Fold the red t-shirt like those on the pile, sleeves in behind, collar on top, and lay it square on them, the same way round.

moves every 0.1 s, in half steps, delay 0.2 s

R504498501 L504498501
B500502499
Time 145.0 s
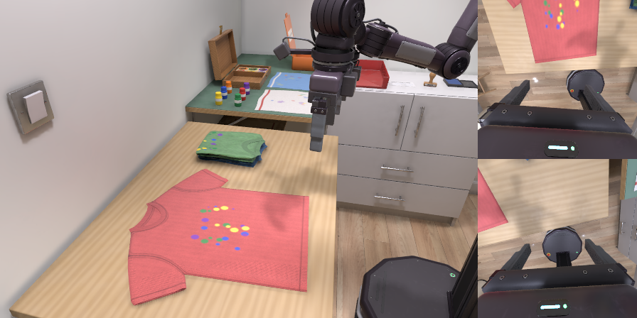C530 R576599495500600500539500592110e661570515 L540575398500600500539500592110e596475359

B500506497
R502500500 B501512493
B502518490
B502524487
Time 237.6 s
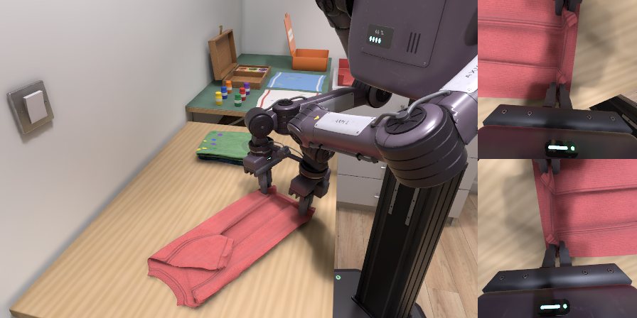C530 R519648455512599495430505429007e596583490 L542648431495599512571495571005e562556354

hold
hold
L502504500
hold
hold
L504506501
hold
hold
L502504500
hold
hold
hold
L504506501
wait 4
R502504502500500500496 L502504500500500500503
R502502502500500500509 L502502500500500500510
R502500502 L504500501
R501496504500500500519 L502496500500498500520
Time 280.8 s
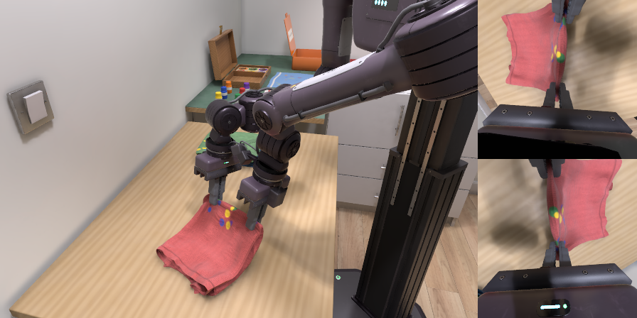C530 R485630419488599488431483430006e565575478 L506630397477597499569517570007e558522346

hold
R502486500500500502500 L502486498498500502500
R500476498497500504500 L501474496497500504500
R499470496 L499470496497500504500
R499466496497500504500 L499468496497500504500
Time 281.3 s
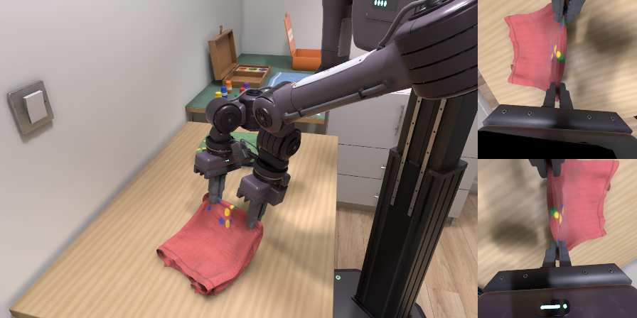C530 R484628419487598487431482430006e564575479 L506628397476597498569518570007e558521345

R496462497497500504500 L499464496
R498462498497500504500 L499462496497502504500
R498460498497500504500 L499460496495502503500
R498460498495500503500 L498458498495500503500
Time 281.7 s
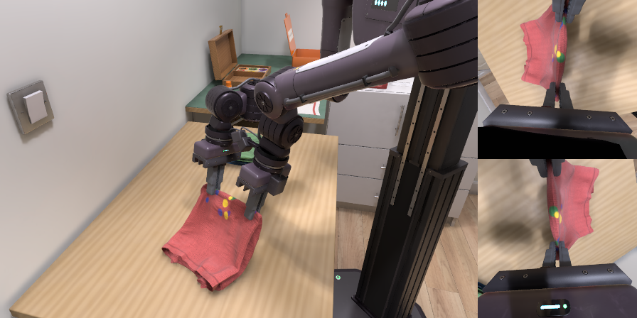C530 R483621418485598485431479430006e564575480 L505621396474597497569521569007e558518343

R500458498495500503500 L500456498495500503500e497474495
R500456498495502503500 L500456498495500503500e497474495
R500456498495502505500 L500456498495500505500e496472497
R500456498495500505500 L500456498495500505500
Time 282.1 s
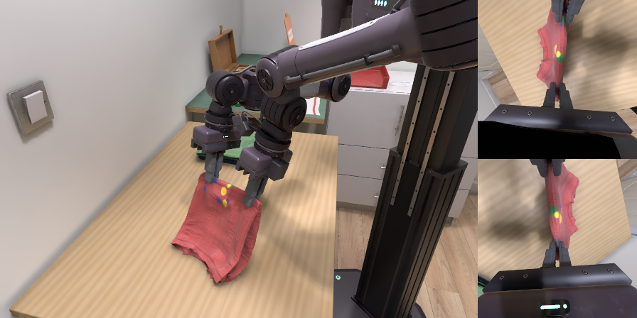C530 R483612417482597482432475431006e563575481 L505612395471596494569525568007e558513341

R500456498495500505500 L500456498493500505500
R500456500495500505500 L500456498493500505500
R500456500495500505500 L502456500495500503500
R500456500495500503500 L502456498495500503500
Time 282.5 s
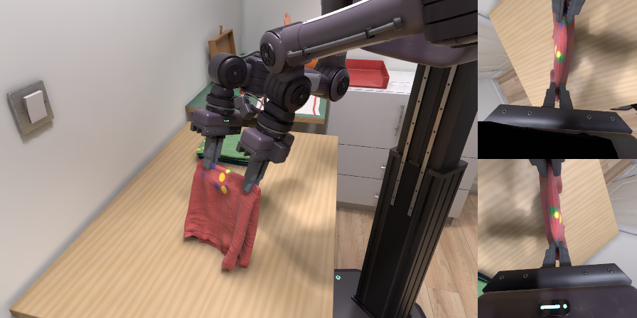C530 R483602417478595479433470433006e563575482 L504602395467594490568531567007e557507341

R502458500497500504500e480500501 L502458498495500503500
R502458500497500504500e477500503 L502460500497500504500
R504462503 L504462503497500504500
R506462503498500502500 L506462503e493464507
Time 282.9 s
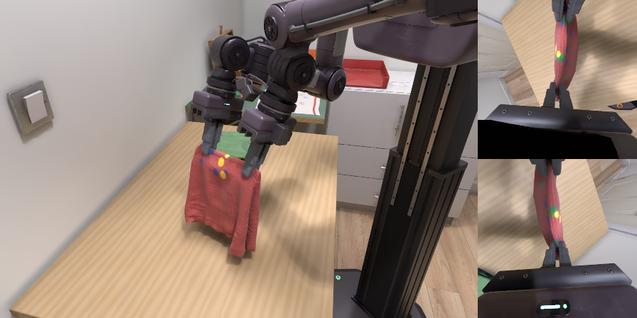C530 R482593417476594476433466433006e561575483 L504593394465593487567534566007e557502341

R506464503497500504500 L505464505498500502500e494450511
R506466503497500504500 L506466503498500502500e496448512
R506470503 L506470503498500502500e499456510
R506476503498500502500 L506476503498500502500e499472508
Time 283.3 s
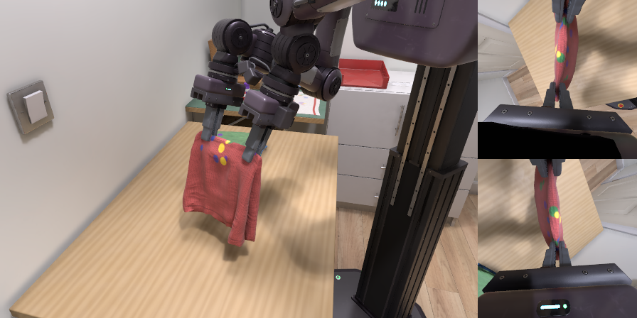C530 R483585417474593475434464434006e558575484 L505585395463592486566536566007e556495342

R504486503 L504486501e499484506
R502494500 L504494501
hold
hold
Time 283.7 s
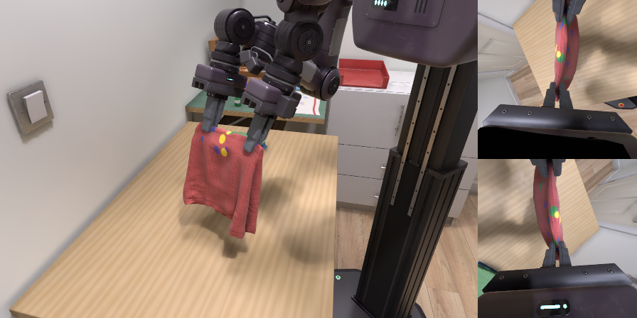C530 R483581418473593474435462434006e557575484 L505581395463591485566538565007e556487344

hold
hold
hold
hold
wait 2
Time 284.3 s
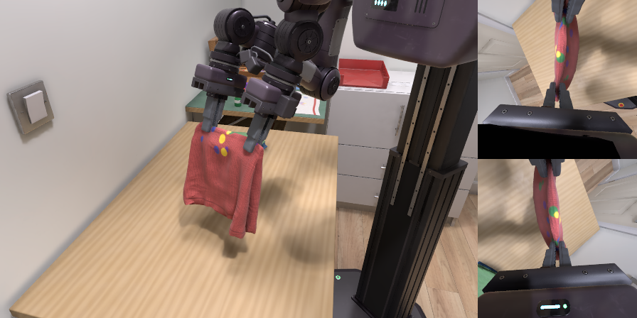C530 R483581417473593474435462434006e557575484 L505581396463592485566538565007e556487344

hold
B500500495
B499501486
B499502477
B498502468
B498503459
B498504451
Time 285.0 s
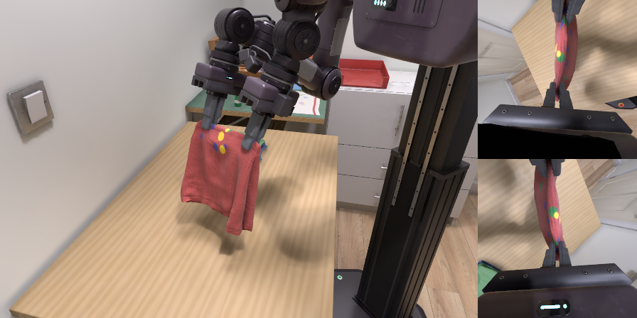C530 R483581421472593474433462436006e559575485 L504581398462592486567538564007e553487346

B498504444
B497504438
B496505432
B496505427
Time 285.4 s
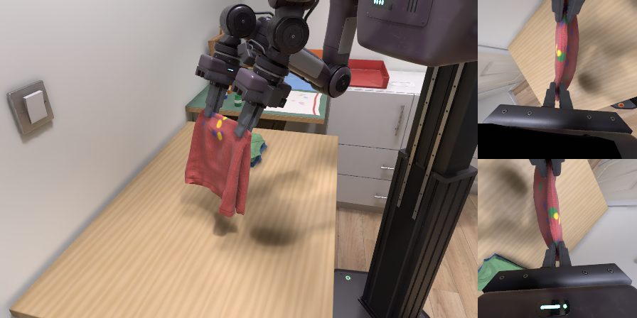C530 R483581437469593478425462446006e567575491 L501581411461591491575538554007e541487354

B497505424
B497505422
B496506422
B496506422
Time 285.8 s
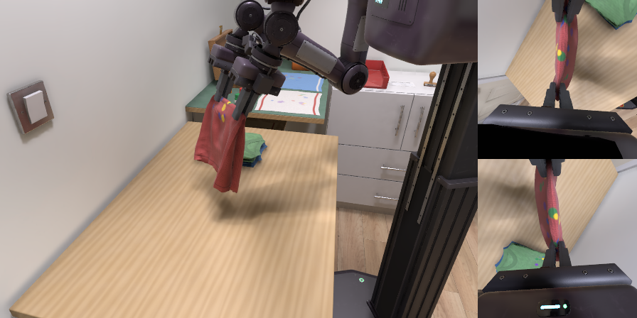C530 R488581466465593486414462466006e582575497 L499581437460591501586538534007e525487369

B497506423
B497505425
B497505429
B497505433
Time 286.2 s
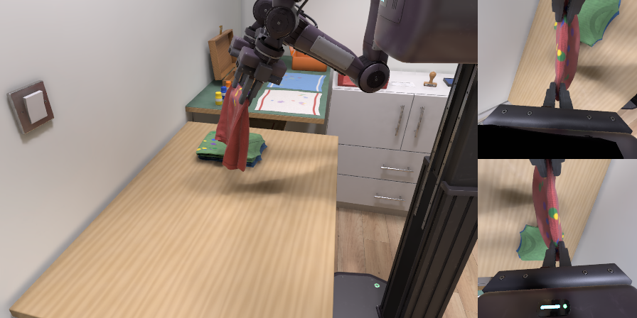C530 R498581489463593494409462485006e598575499 L503581458461591510591538515007e513487389

B497504439
B497503446
B498503454
B498503461
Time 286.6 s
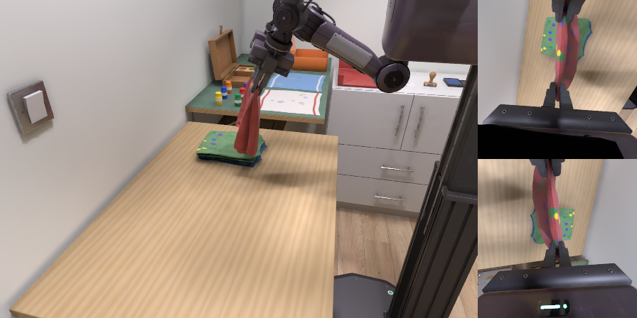C530 R515581511462593503408462507006e613575498 L512581480464591519592538493007e506487408

B498502470
B499502479
B500501489
hold
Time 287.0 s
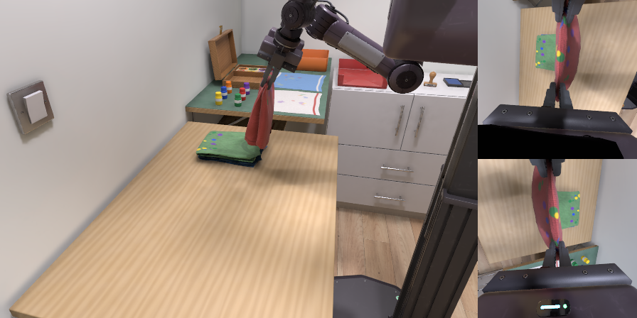C530 R525581522463593508409462519006e621575496 L519581491467591523591538481007e504487420

hold
hold
hold
hold
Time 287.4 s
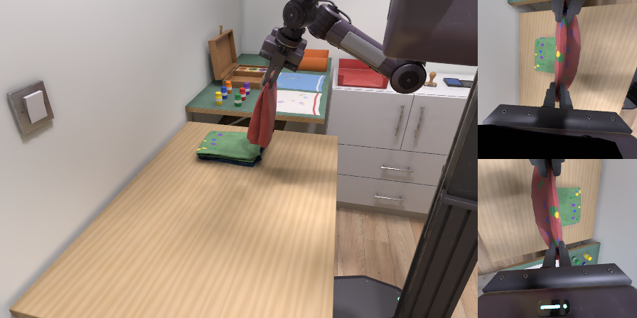C530 R527581523463593509410462520006e622575496 L520581493467591524590538479007e504487422

hold
hold
hold
hold
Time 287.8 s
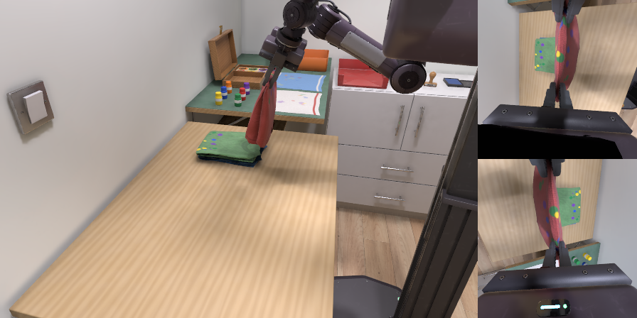C530 R527581523463593509410462520006e622575496 L520581492467591524590538479007e504487422

hold
hold
hold
hold
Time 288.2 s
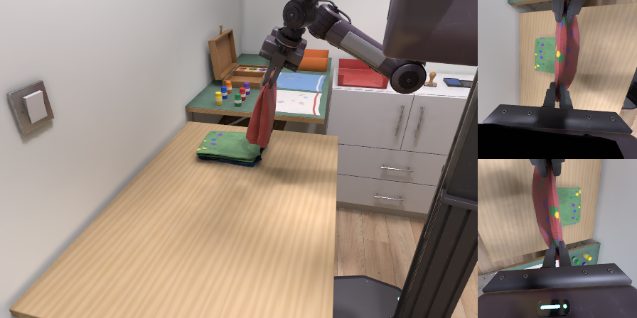C530 R527581523463593509410462520006e622575496 L520581493467591524590538479007e504487422

R512500498 L512502498
R524504499 L524504499
R530508500500500502500 L532506500500500502500e515492526
R529508498 L531508498e520482531
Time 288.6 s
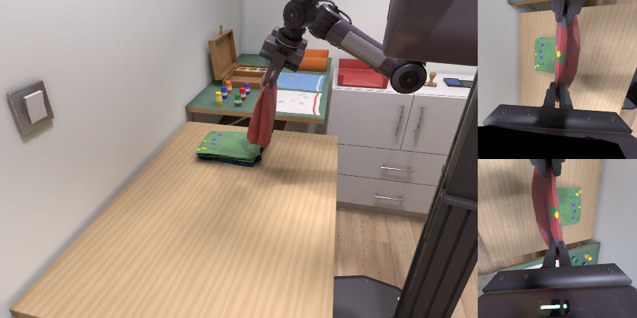C530 R527581523463593509410462520006e623575496 L520581493467591524590538480007e504487423

R525512497 L527512498e515488522
R521516497 L521516495
R515520496 L515520494
R511524493500500498500 L511524493500500498500
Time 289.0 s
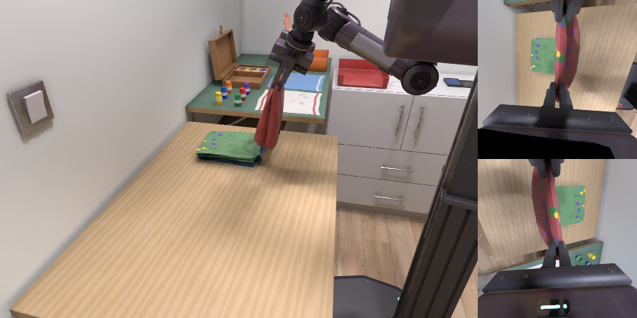C530 R534583523462592508410461520006e629575491 L527583493466591523590539480007e508485428

R509524495 L507524495
R505522497500500498500 L505522497500500498500
R500520498 L502520498
R498520498498500498500 L498520498498500498500
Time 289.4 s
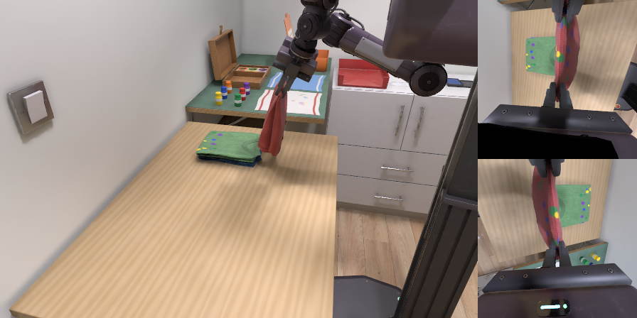C530 R536589522463593508410462520006e633574488 L530589492467591523590538480007e508488430

R496516499 L496516497
R496512499 L494512499
R498506498 L496508497
hold
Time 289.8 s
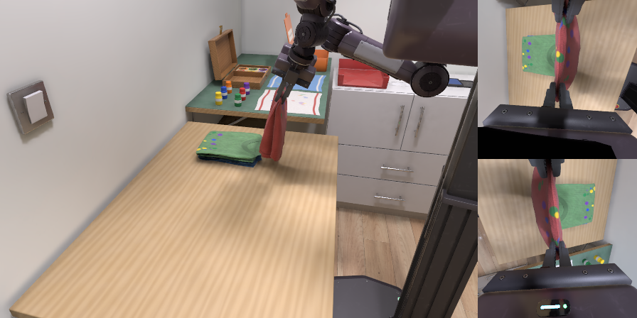C530 R536593523465593507409464520006e633574486 L529593492468592523591536480007e508491430

hold
R502498498
hold
hold
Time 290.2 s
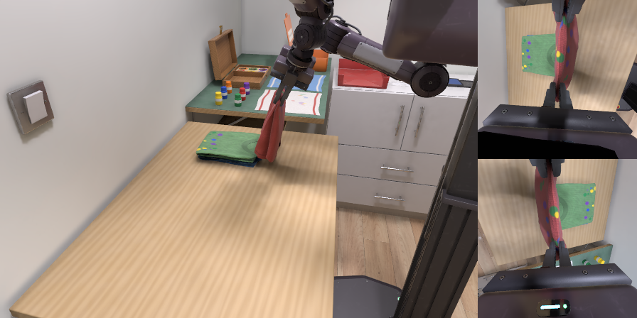C530 R535594523465593507409464520006e633574486 L529594492468592523591536480007e508492430

hold
hold
hold
L501496496
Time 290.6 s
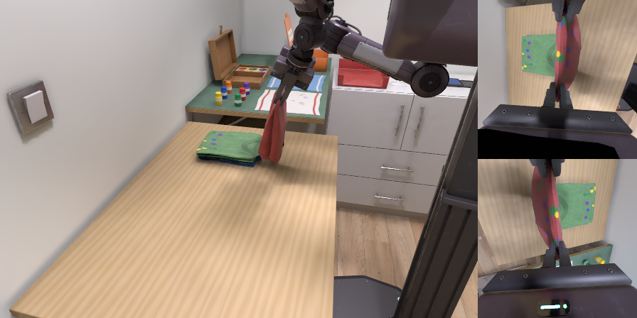C530 R535594523465593507409464520006e633574486 L529594492468592523591536480007e508492430

hold
hold
hold
hold
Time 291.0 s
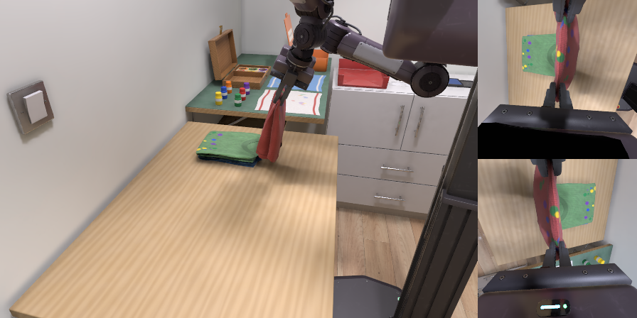C530 R535594523465593507409464520006e633574486 L528594492468592523591536480007e507492430

hold
hold
hold
hold
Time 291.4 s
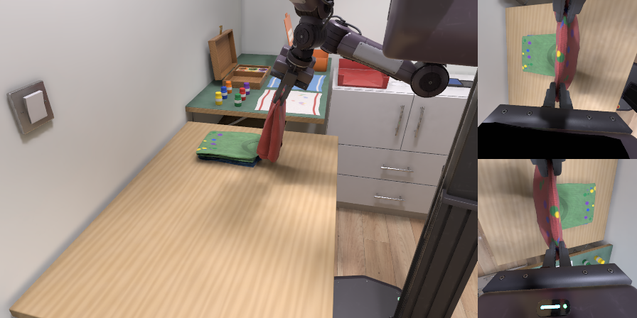C530 R535594523465593507409464520006e633574486 L528594492468592523591536480007e507492430

R494502499500500498500 L496502499500500498500
R488506502501500496500 L488506500501500496500
R481506503501500496500 L482508502501500496500
R480506501 L482508502501500496500
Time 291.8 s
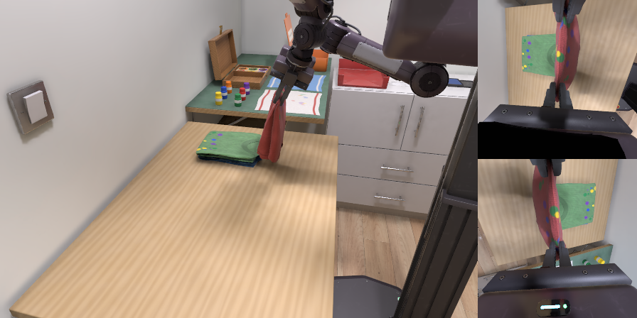C530 R535594523465593507409464520006e632574486 L528594492469592523591536480007e507492430

R484506502500500498500 L484508502
R488506500501500496500 L488506500498500498500
R494502499
L500498498
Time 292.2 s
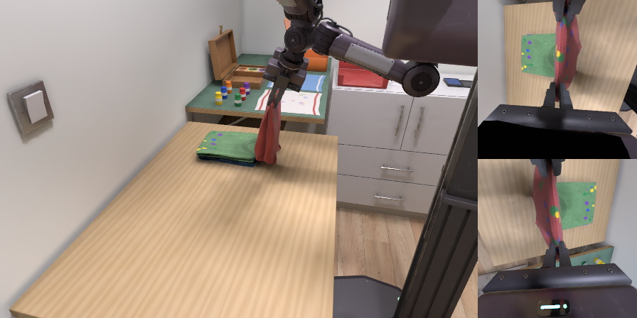C530 R531596524467594507408466520006e628575489 L524596493471593523592533480007e505493427

hold
R500498498
R500498498
hold
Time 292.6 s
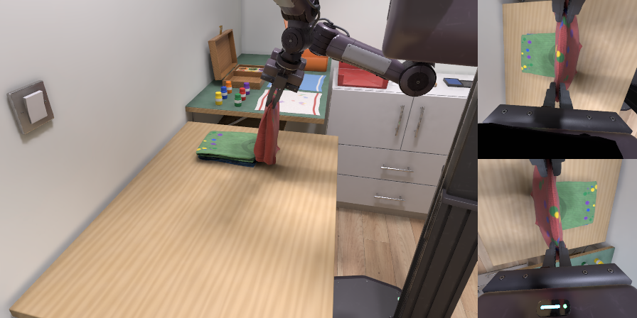C530 R530597524469595508407468520006e627575490 L523597494472593522593532480007e505494427

B502501500
B510503500
B522506500
B532508500
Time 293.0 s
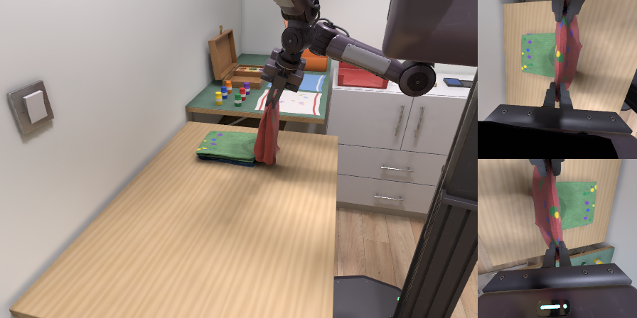C530 R529597524469595508407468520006e626575490 L523597494472593522592533480007e505494427

B538510500
B540511500
B538510500
B531508500
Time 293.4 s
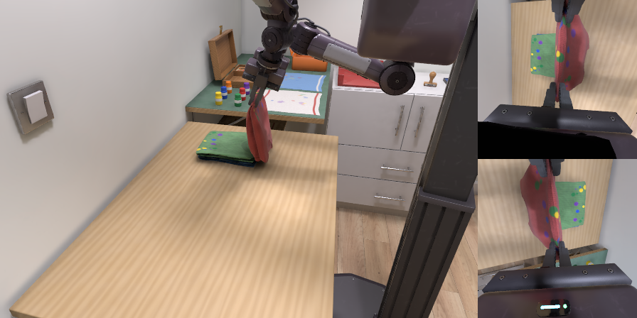C530 R514597528469595507407468520006e613575493 L507597497472593522593532480007e492494429

B521506500
B509503500
L508496497
hold
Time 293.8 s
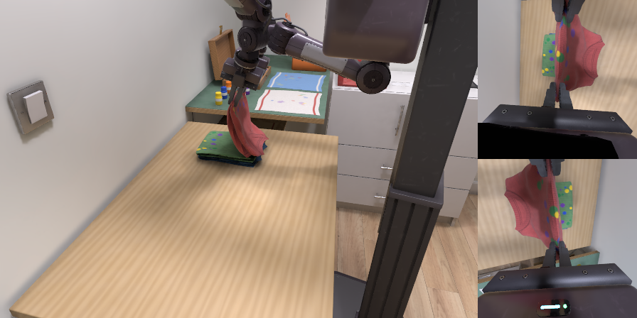C530 R501597530469595507407468520006e599575496 L494597500472594522593532480007e478494433

hold
hold
hold
hold
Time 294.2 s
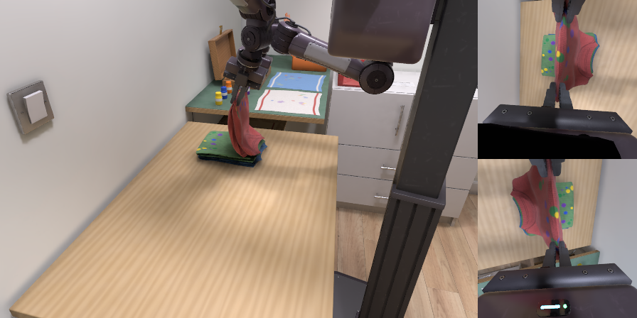C530 R503597530468595508408468520006e599575496 L496596499472593522592533480007e478494433

hold
hold
hold
hold
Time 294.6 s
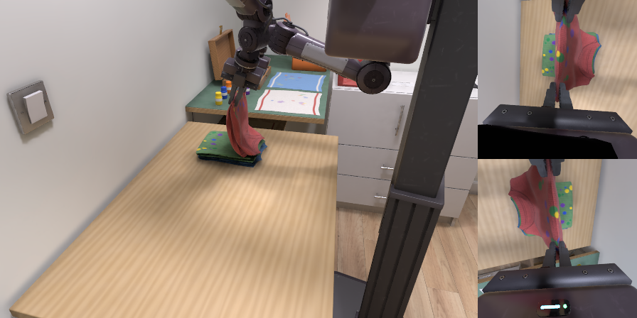C530 R502597530469595507407468520006e599575496 L495597500472593522593532480007e478494433

hold
R500490498 L500492498
R502482498500500502500 L502482498500500502500
R506476497499500504500 L506476497501500504500
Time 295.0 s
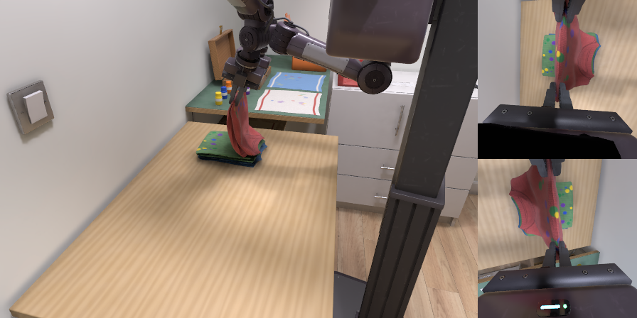C530 R502597530469595507407468520006e599575496 L495597500472593522592532480007e478494433

R511474495501502504500 L508474497501502504500
R510472497501502504500 L510472497499502504500
R510474497499500504500 L513472496499500504500
R513472496499500504500 L513470496501500504500
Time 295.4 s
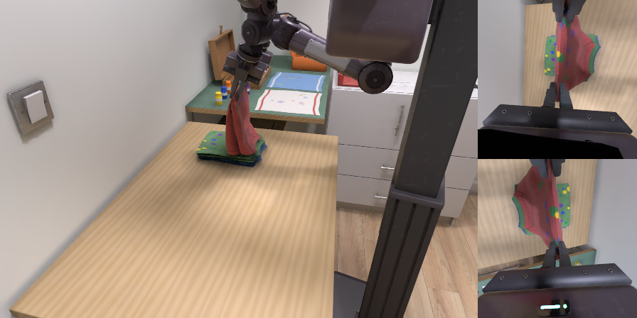C530 R503591530466594508408465520006e600575497 L496592499470593523592535480007e478491433

R517470494501500504500 L515470496501500504500
R519472495501500504500 L519472495501500504500
R521476495 L521476493499500504500
R521482493500500502500 L521482493499500504500e512480514
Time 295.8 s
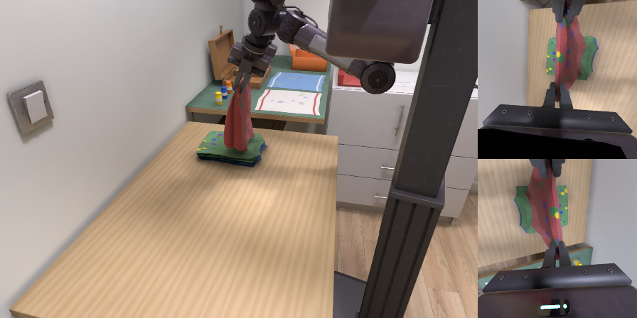C530 R506585529463593508410462520006e601575496 L499585499467591523590538480007e479488434

R521486495502500502500 L521486493e514476514
R521490495502502502500 L521490493e514476512
R521494493 L521494495502500502500e516478514
R519494495500500502500 L519496495e514484514
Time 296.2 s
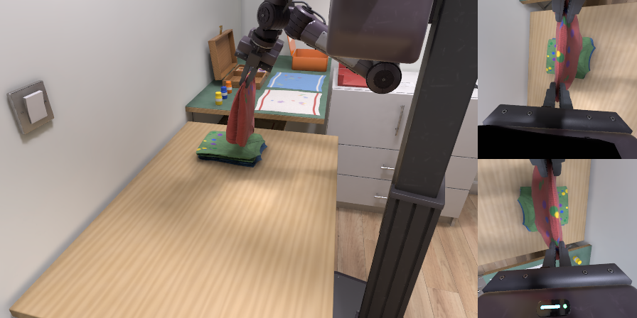C530 R510582528461592509410460519006e605574495 L504582498465591523590540481007e482484437

R515496494 L517496494e513486512
R509498495 Le507490505
hold
L501498496
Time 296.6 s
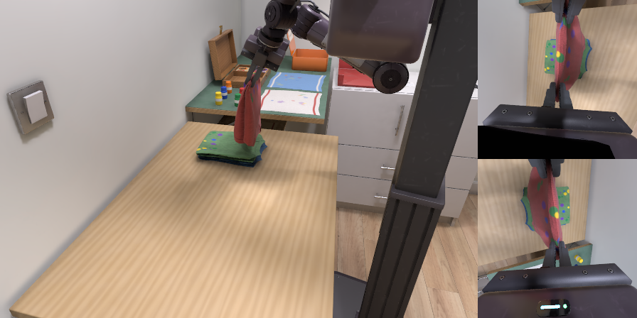C530 R514581528460591509411460520006e609574493 L507581497464590524589541481007e485480440

hold
hold
hold
R503498494
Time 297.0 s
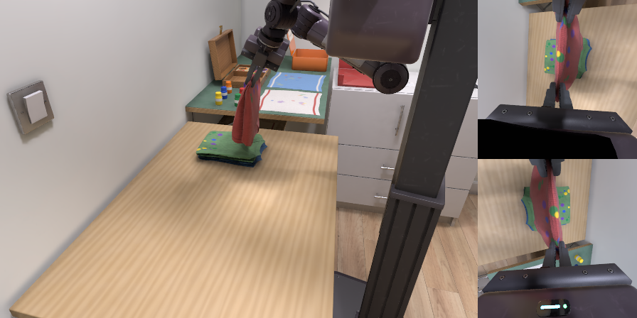C530 R514581528461592509411460520006e609574493 L507581497464590524589541481007e486479440

hold
hold
hold
hold
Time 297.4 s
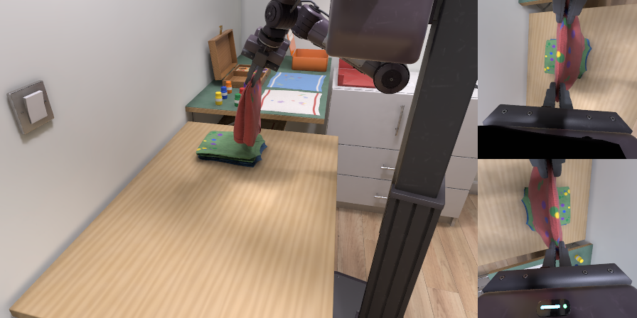C530 R514581527461592509411460520006e609574493 L507581497464590524589541481007e486479440

B499500500
B492498500
B478494500
B463489500
